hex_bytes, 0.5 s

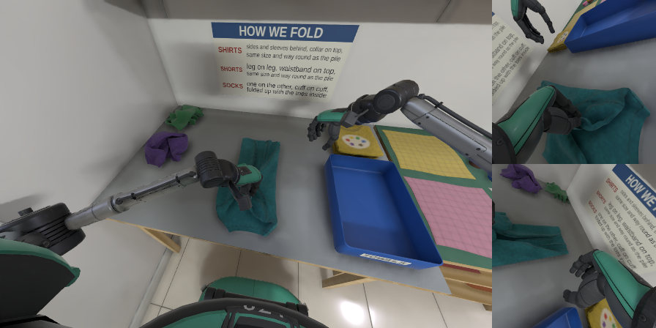R 232 364 402, 1 100 1, -52 -1 85, 36, tips 15 22 125, 22 72 126, 4 72 126, -13 73 121, -28 75 109. L 7 470 276, 0 100 1, -78 1 -63, 0, tips 14 -39 125, 21 -50 126, 4 -48 126, -13 -47 122, -27 -49 109. Base. Head 9 43. Camera 521, -1 76 65, 100 2 0

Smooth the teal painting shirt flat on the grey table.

800800800800800800A1D8008008008008008008008008008008008008008008007308F38697F1811959FFF800800800800800800800800800800800800800800800800800800800800
